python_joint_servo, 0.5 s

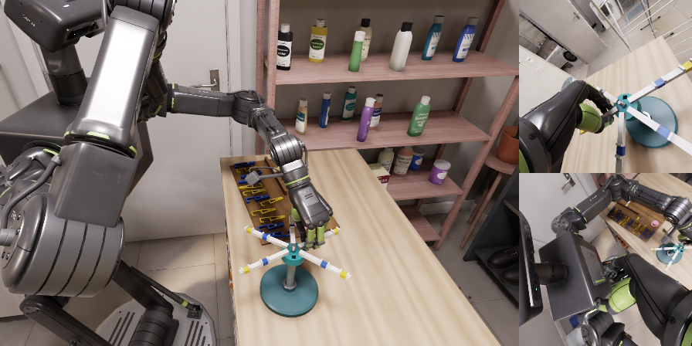R joints 114 38 -56 107 -25 99 -111, 172 -92 528, -82 1 -57, 42 68 -60, 49, tips 15 15 124, 21 79 125, 4 79 125, -12 80 122, -27 82 110. L joints 78 21 -80 90 64 -56 17, 541 -48 170, 10 -3 -99, -59 80 -9, 6, tips 15 -35 124, 24 -56 126, 7 -57 125, -10 -43 56, -22 -42 51. Torso joints 463. Base. Camera 487 -596 759, -9 80 -59, 99 13 2
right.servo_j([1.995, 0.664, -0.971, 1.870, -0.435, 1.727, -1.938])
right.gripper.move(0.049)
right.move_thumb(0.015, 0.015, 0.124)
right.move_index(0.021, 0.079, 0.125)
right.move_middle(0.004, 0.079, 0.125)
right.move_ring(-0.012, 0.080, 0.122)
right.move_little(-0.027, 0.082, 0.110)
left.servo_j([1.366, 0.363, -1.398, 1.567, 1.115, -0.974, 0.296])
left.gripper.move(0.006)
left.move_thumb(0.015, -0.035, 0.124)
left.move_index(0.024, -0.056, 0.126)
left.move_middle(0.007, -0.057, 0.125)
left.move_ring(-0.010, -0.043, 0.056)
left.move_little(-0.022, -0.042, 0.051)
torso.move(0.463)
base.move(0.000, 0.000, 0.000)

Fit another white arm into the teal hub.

right.gripper.move(0.050)
right.move_index(0.021, 0.080, 0.125)
right.move_ring(-0.012, 0.079, 0.122)
left.servo_j([1.365, 0.363, -1.399, 1.568, 1.113, -0.974, 0.297])
left.gripper.move(0.018)
left.move_thumb(0.015, -0.030, 0.124)
left.move_index(0.024, -0.063, 0.126)
left.move_middle(0.007, -0.062, 0.125)
left.move_ring(-0.011, -0.042, 0.056)
left.move_little(-0.021, -0.041, 0.052)
